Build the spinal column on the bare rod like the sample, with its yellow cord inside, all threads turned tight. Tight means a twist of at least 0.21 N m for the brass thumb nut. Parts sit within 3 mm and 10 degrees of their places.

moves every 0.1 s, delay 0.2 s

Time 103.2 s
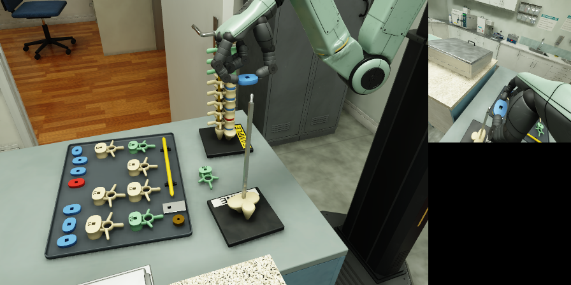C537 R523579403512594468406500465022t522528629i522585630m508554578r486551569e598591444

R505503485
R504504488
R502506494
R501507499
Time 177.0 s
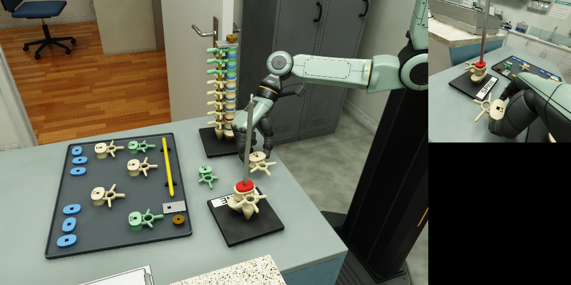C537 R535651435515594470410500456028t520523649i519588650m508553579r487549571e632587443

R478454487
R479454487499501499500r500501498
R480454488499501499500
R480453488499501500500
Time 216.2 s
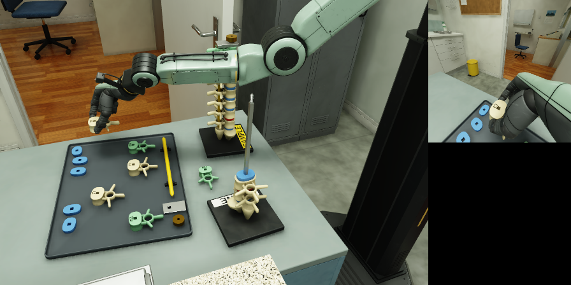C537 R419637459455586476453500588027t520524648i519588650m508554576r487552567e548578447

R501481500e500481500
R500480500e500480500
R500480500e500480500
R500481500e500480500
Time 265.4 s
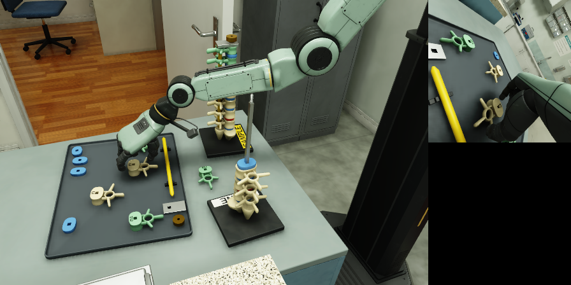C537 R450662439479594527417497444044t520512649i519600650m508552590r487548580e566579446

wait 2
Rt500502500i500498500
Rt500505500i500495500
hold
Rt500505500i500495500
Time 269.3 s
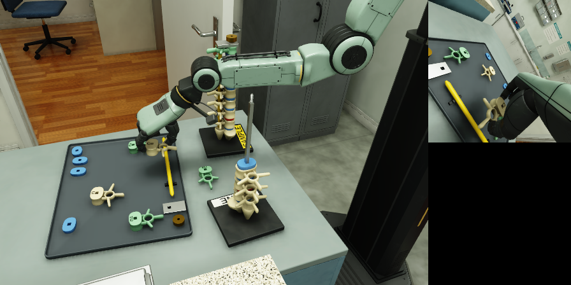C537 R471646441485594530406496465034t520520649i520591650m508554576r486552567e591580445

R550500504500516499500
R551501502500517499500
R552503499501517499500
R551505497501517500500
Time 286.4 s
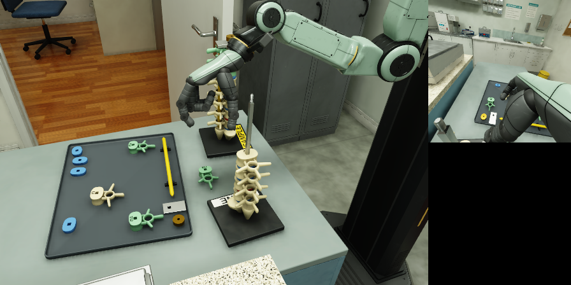C537 R500606408498589455400498500049t520504649i521594639m508552590r487548580e613583447

R452492492498507503500t502511482
R452492491498507504500t501510488i500498498
R452492491497507504500t499502502i501496499m500500498r500500498
R453492491497507504500t499499501i499500500m499500500r500500501
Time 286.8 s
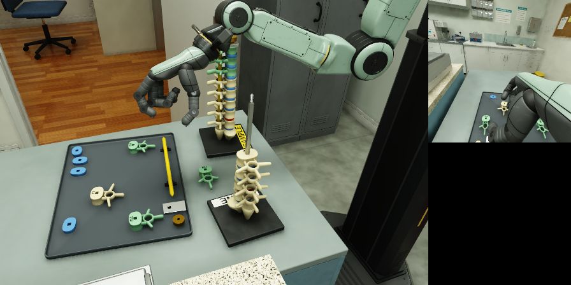C537 R475601404489587452401494511032t521520635i522590630m508552590r487548580e591580443

R453491491498506504500t500500497i500501500r500500501
R452491491498506504500t500503495i500499500m500500499r500500499
R452492490498507504500t501500496i500501500m501500500r500499500
R453492489498507504500t500500499i500501500r500499500
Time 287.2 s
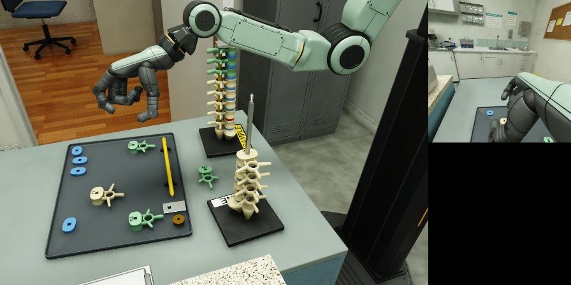C537 R453597400480584449403490520030t521521634i522589630m507552589r487548580e575573440

R453491490498507504500t501500496m500500501r500500501
R455492491498507504500
R460493491498506504500
R469494492499504503500
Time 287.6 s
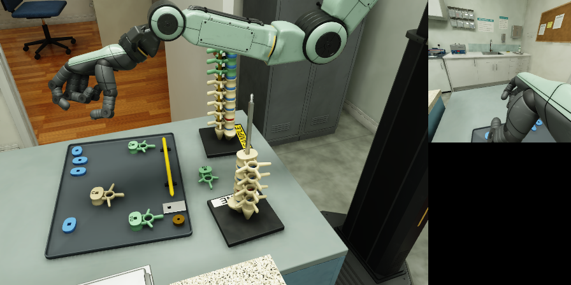C537 R431593396472581449406486530029t521522630i522590630m508552589r487548580e559563436

R479496494499503503500
R491498497
R499500499
hold
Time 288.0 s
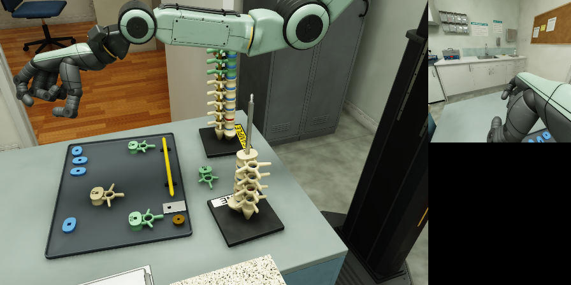C537 R419591394466578448408483536029t522523629i522590630m508552589r487548580e551557433

hold
hold
hold
R500501499
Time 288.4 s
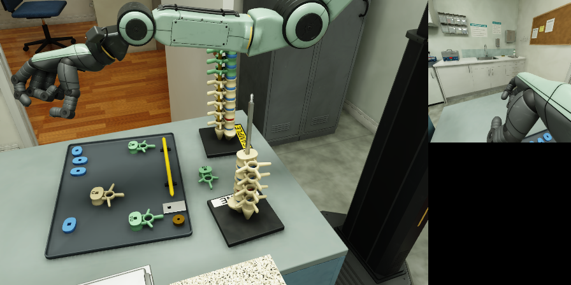C537 R419591394465578449408483536029t522523629i522590630m508552589r487548580e552557433

R500504500e500503499
R500508500e500508500
R500512500e500513500
R500516500e500517500
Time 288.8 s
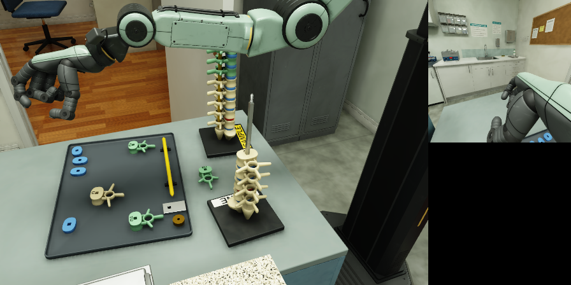C537 R419592394465578449408483536029t522523629i522590630m508552589r487548580e552559433

R500520500e500519500
R500523500e500519500
R500523500e500519500
R500520500e500519500
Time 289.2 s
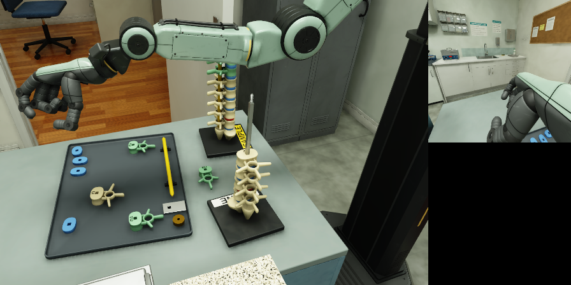C537 R419599394465578449408483536029t522523629i522590630m508552589r487548580e552565433

R500519500e500519500
R500519500e500519500
R500520500e500520500
R500520500e500520500
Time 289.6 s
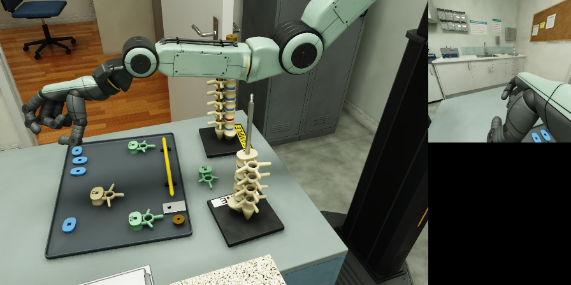C537 R419610394465578449408483536029t522523629i522590630m508552589r487548580e552575433

R500519500e500520500
R500520500e500520500
R501519500e500520500
R501518500e500519500
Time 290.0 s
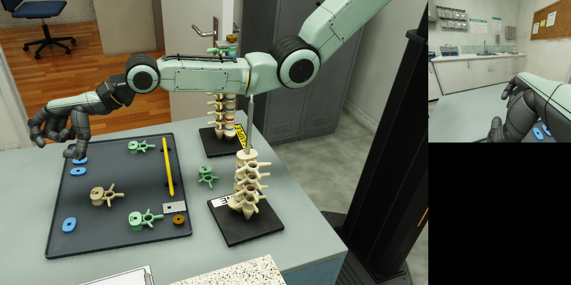C537 R419619394465578449408483536029t522523629i522590630m508552589r487548580e552584433

R500518500e500519500
R500519500e499519500
R500518500e500519500
R500519500e500519500
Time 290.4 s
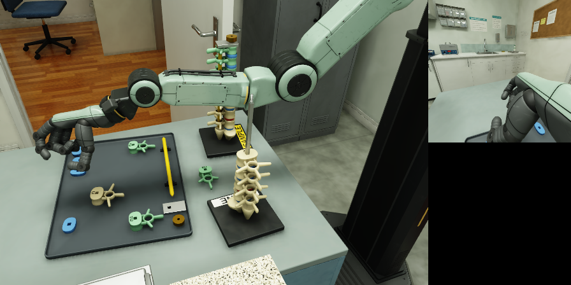C537 R419627394465578449408483536029t522523629i522590630m508552589r487548580e552593433

R500519500e500519500
R500518500e500519500
R500519500e500519500
R500520500e500519500
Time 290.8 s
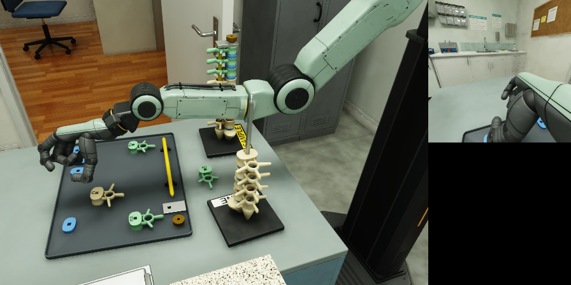C537 R419635394465578449408483536029t522523629i522590630m508552589r487548580e552599433

R500518500e500519500
R500519500e500519500
R500519500e500519500
R500519500e500519500
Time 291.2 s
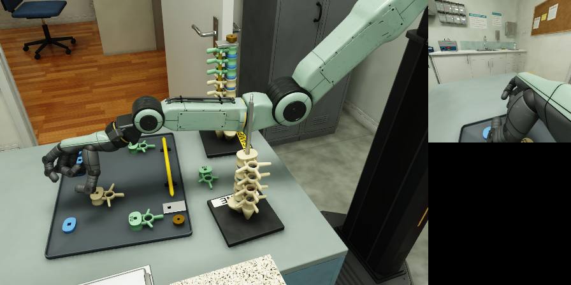C537 R419644393465578449408483536029t522523629i522590630m508552589r487548580e552610433

R500519500e500519500
R500518500e500519500
R500518500e500519500
R500517500e500519500
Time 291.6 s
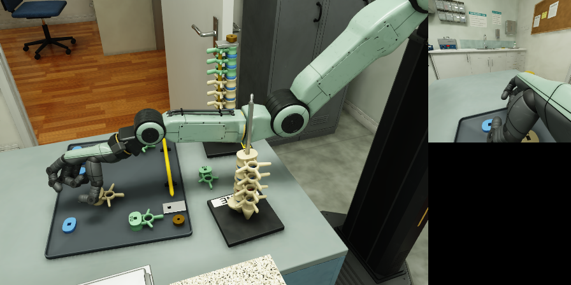C537 R419652393465578449408483536029t522523629i522590630m508552589r487548580e552617433

R500514500e500519500
R500509500e500515500
R500504500
hold
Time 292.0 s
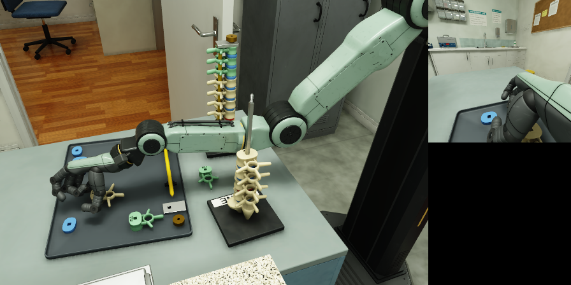C537 R419660393465578449408483536029t522523629i522590630m508552589r487548580e552625433

hold
hold
hold
R490504496
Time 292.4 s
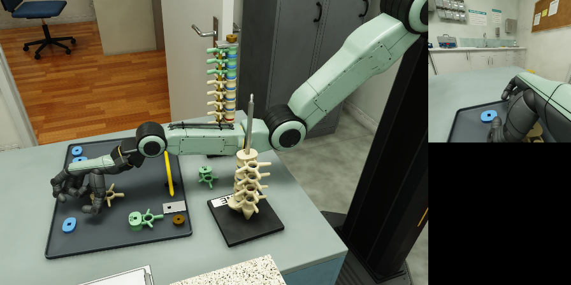C537 R419660393465578449408483536029t522523629i522590630m508552589r487548580e551627433

R480508492
R478510491
R480511492
R488510495
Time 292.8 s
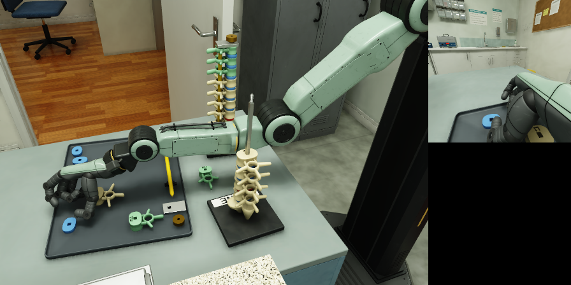C537 R413663391465578448408483536029t522523629i522590630m508552589r487548580e547622432

R497509498501501500500
R507507499
R516505498
R521505497
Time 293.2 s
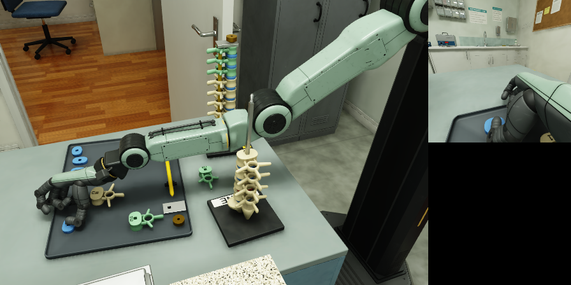C537 R409666389465579449408483536029t522523628i522590630m508552589r487548580e540613430

R522504496t498499501
R518500496
R513494497500499500500
R508490500500496499500
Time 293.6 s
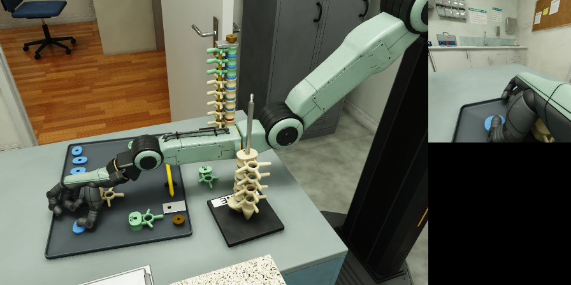C537 R417666388465579449408483537028t523524628i522590630m508552589r487548580e548623430

R505490503500491498500
R504493505500488496500
R505497505500486496500
R505499505501485496500
